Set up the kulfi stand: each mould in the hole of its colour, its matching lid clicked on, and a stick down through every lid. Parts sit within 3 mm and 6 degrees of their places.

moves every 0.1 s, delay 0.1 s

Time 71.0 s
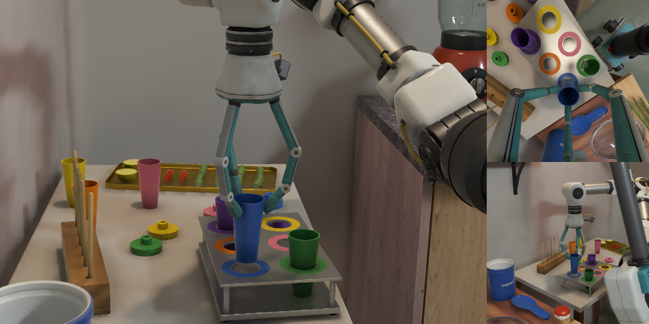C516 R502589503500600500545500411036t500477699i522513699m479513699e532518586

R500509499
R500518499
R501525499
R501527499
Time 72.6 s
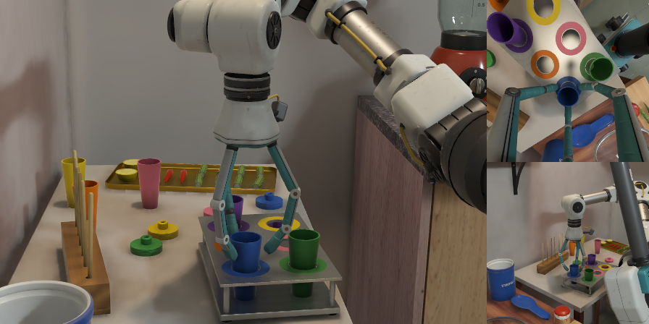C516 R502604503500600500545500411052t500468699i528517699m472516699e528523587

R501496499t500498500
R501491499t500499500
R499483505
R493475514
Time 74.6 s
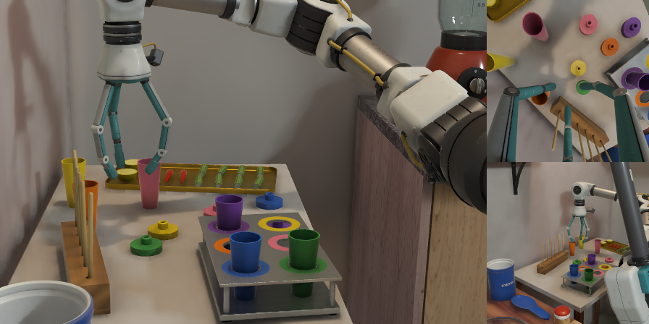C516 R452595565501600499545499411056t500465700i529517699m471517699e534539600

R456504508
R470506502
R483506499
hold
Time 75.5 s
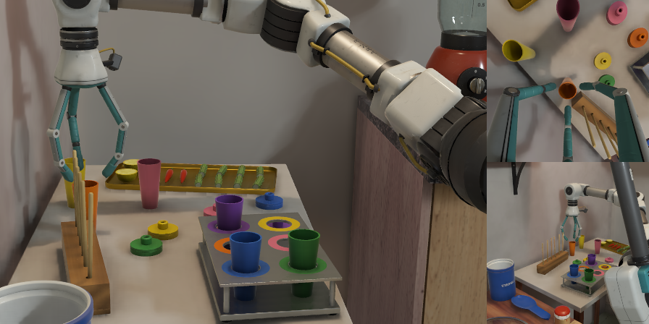C516 R436598569500600500546500411056t500465700i529517699m471517699e523536591

R500515498
R500517499t500503500i498498500m502499500
R501515499t500505500i496497500m504498500
R502511499t500505500
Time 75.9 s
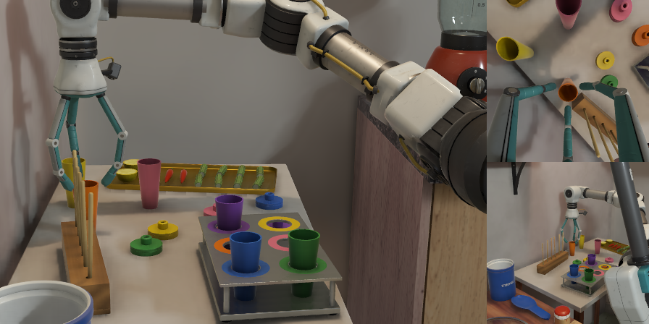C516 R435603568500600500545500411055t500466700i529517699m471517699e522537591

Rt500505500i496498500m504498500
Rt500505500i496498500m504498500
Rt500505500i496498500m504498500
Rt500505500i496498500m504498500
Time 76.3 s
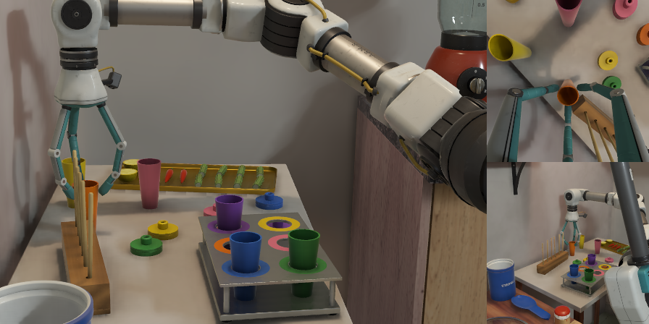C516 R435606568500600500545500411042t500473700i524514699m476514699e522538592

Rt500501500i499500500m504498500
Rt500504499i495497499m504497499
R502496499t500510497i487492496m512493496
R502491499t500515495i481488493m517489494
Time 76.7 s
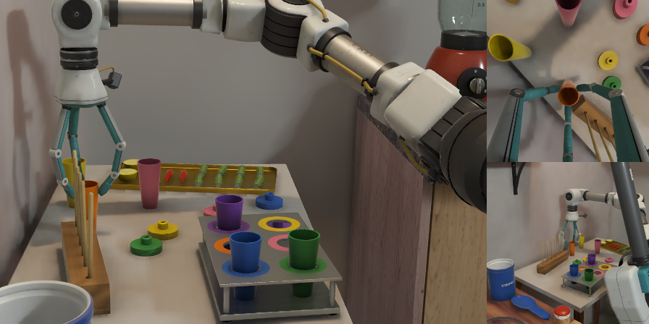C516 R435606568500600500545500411038t500475700i523513700m478513700e522538592

R506481498t500512497i485491495m514492496
R512470497t500511497m514492496
R524463493i485490495e512495507
R537463487i484490495m515492495
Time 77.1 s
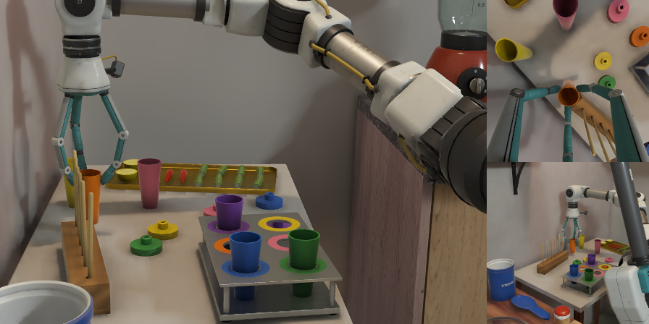C516 R437599568500600500545500411036t500477699i522513699m479513699e524536592

R548469480t500511497
R553476474t500512497i484489495m516491495
R555483469t500514496i481488493m518490494
R555489465t500515495i479487492m520489493
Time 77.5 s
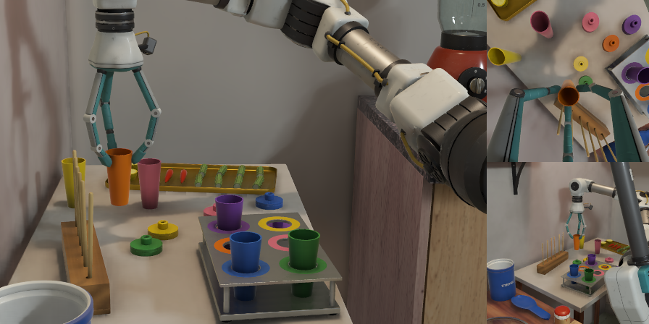C516 R453589561499600500545501411036t500477699i522513699m479513699e532535597

R554493463
R553495461t500515496e511506509
R552497460e507507507
R551498458
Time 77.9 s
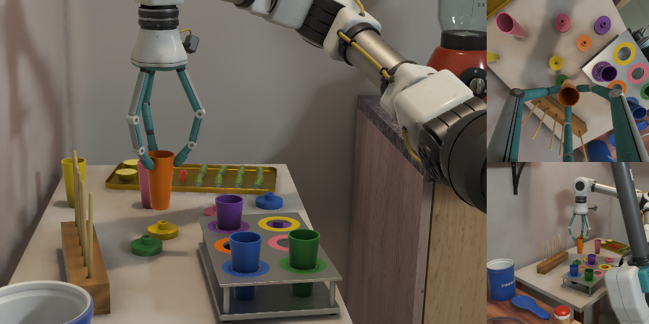C516 R471587548499600500545501411036t500477698i522513699m479513699e538536602

R550498458
R550498457
R547499459
R543501462
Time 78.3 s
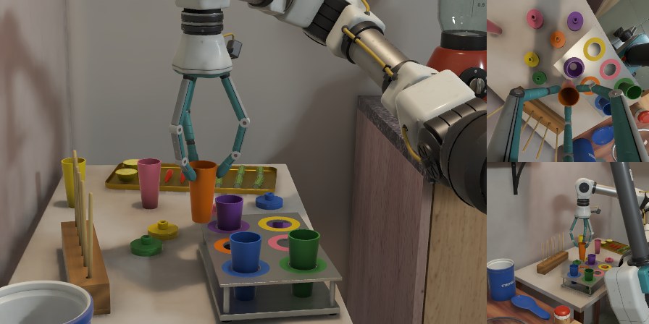C516 R488587533499600501545501411036t500477699i522513699m479513699e540535602

R534503470
R523505479
R513505488
R506503494
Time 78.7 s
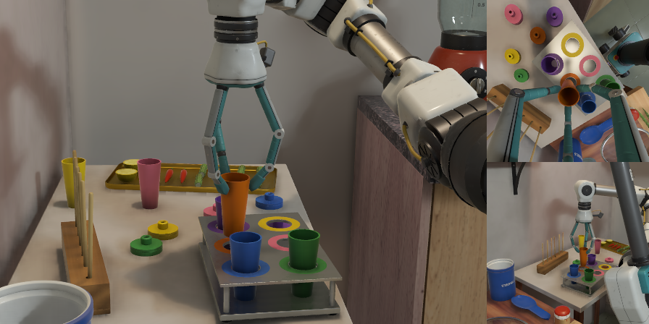C516 R498589523500600500545501411036t500477699i522513699m479513699e540531600

hold
R502499499i479486492m521490493
hold
hold
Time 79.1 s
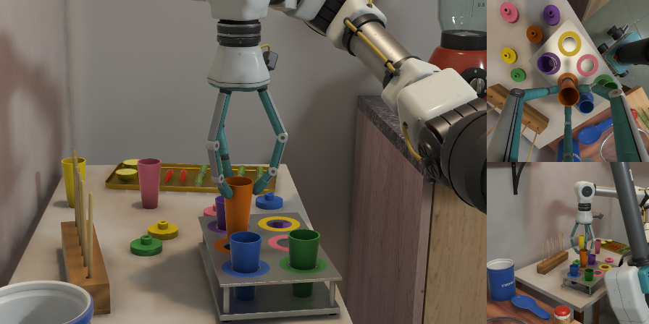C516 R499589522500600500545500411036t500477699i522513699m479513699e540530600

R501503500
R501509500e497511504
R501518500
R501525499
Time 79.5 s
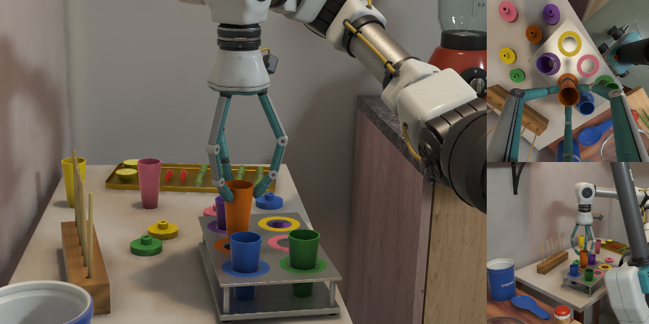C516 R499591522500600500546500411036t500477699i522513699m479513699e540531600

R501527499
R501525500
R501518500
R501512499t500511497i484491495m515491495
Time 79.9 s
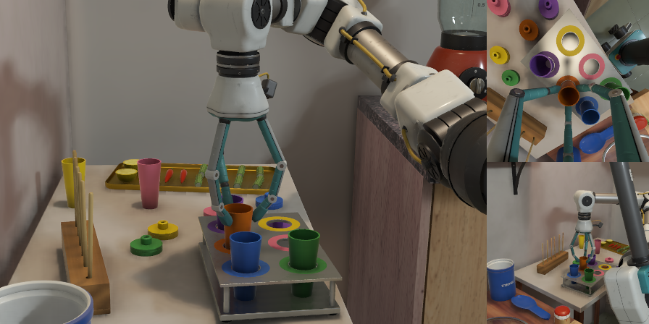C516 R499601523500600500545500411036t500477699i522513699m479513699e539535601

R501506499t500504499i494497498m505497498
R501503499t500499500i501500500m499500500
R501501499t500499500i501500500m499501500
Rt500498500i502500500m499501500
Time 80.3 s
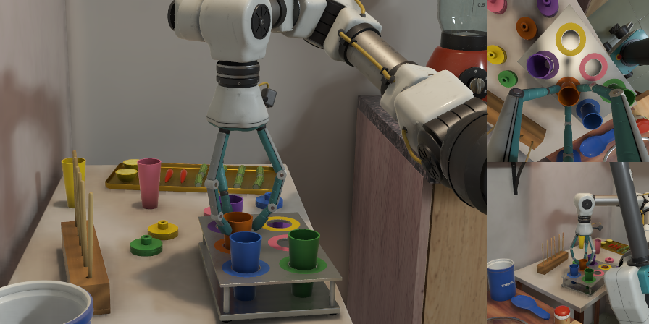C516 R499603523500600500545500411039t500476699i523513699m478513699e539536602

R501500499t500498500i502501500m498501500
Rt500494500i505503500m495503500
Rt500492500i505503500m494503500
hold
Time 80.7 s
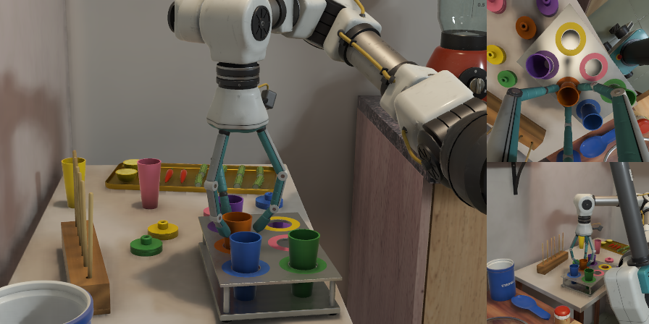C516 R499604523500600500545500411047t500471699i527515699m474516699e538536602

R501497499m497501500
R501493499t500499501
R500487501
R497479508
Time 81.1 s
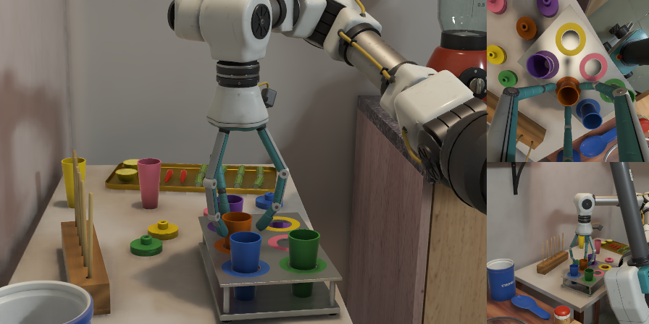C516 R499603523500600500545500411055t500466699i530517699m471517699e539536602

R492474517
R485477532
R478483543e510526516
R474491551
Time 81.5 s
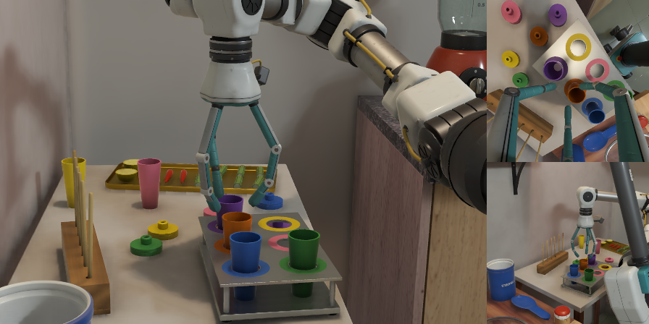C516 R495595530500600500545500411055t500466700i530517699m471517699e541537604

R472496554
R472498555
R472499555
R472500555
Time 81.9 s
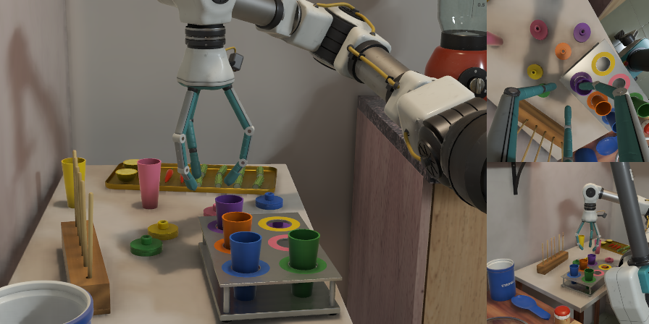C516 R485594549500600499546499411055t500466700i530517699m471517699e545547609

R472501554
R472500554
R472500554
R472500555
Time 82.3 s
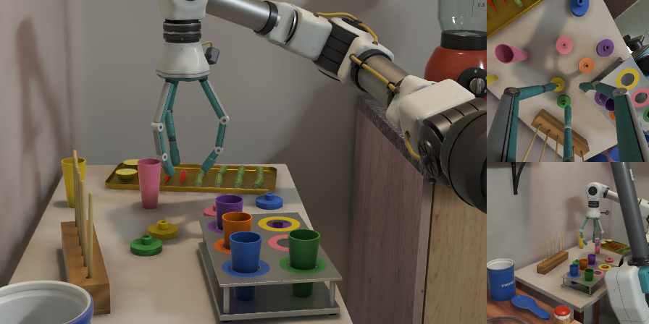C516 R476594568501600499546499411055t500466700i530517699m471517699e547552611

R472501555e498504500
R472500555e495501498
R473501553
R476502548
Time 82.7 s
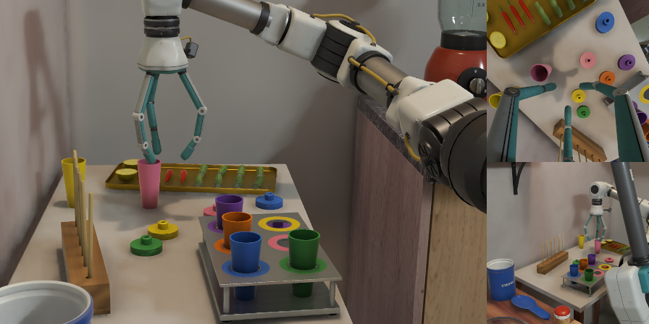C516 R466595588501600499546499411055t500466700i530517699m471517699e547553611

R480503540
R486505528
R492505517
R497504508
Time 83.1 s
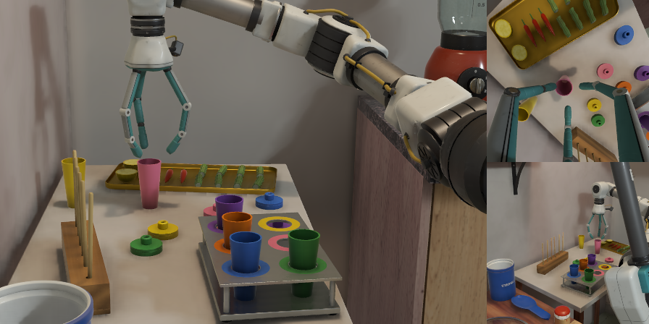C516 R459597601501600499545499411055t500466700i530517699m471517699e545551610

hold
hold
hold
R501499499
R501503499
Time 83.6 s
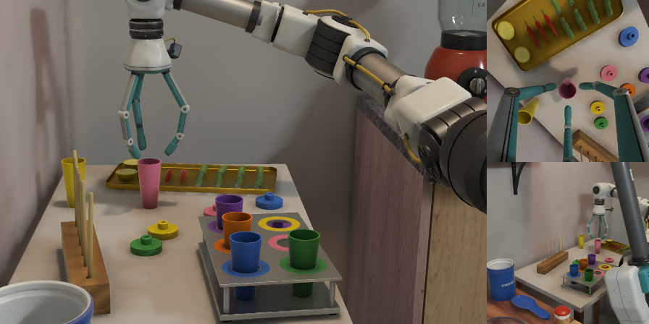C516 R458598603500600500546500411055t500466700i530517699m471517699e544551610

R501509499
R501514499
R502517499t500503500i498499500m502499501
R502515499t500505500i496498500m503498501
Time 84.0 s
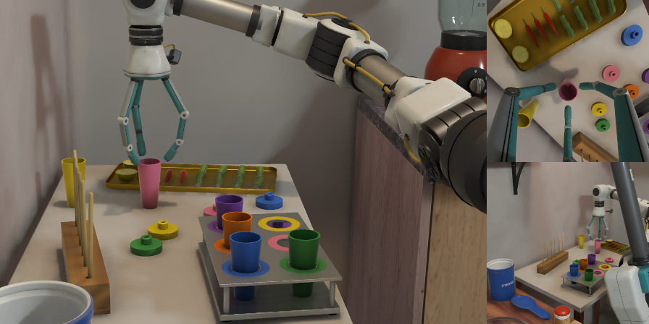C516 R458602603500600500545500411055t500466700i530517699m471517699e545552610

R502512499t500505500i496498500m504498500
Rt500505500i496498500m505497500
Rt500505500i496498500m505497500
Rt500505500i496498500m504497500
